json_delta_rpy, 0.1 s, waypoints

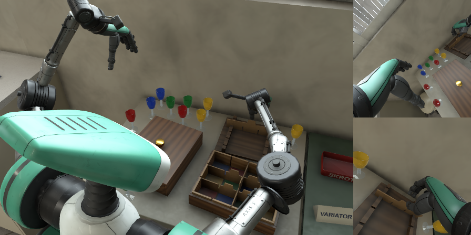R 792 -99 107, 15 3 -99, 97 19 16, 18, tips 15 30 124, 24 63 125, 6 63 125, -10 40 66, -21 39 59. L 517 265 395, 0 1 -100, -100 0 0, 96, tips 15 12 123, 21 -106 124, 4 -106 125, -13 -107 122, -28 -104 102. Base. Camera -97 -338 880, 62 41 -66, 53 -85 -4

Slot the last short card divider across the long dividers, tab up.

{"right": {"position": {"x": 0.1, "y": -0.2, "z": -20.1}, "rotation": {"roll": -0.2, "pitch": -0.1, "yaw": 1.1}, "grip": 0.16, "thumb": {"thumb_x": 0.0, "thumb_y": 2.0, "thumb_z": 0.0}, "index": {"index_x": 0.0, "index_y": -2.0, "index_z": 0.0}, "middle": {"middle_x": 1.0, "middle_y": -3.0, "middle_z": 0.0}, "ring": {"ring_x": 0.0, "ring_y": 0.1, "ring_z": 0.0}, "little": {"little_x": -0.3, "little_y": 0.6, "little_z": -0.7}}, "left": {"position": {"x": 0.0, "y": -0.5, "z": 0.6}, "rotation": {"roll": 0.0, "pitch": 0.2, "yaw": -0.1}}, "base": {"forward": -0.1, "left": -0.2, "turn_left": 0.0}}
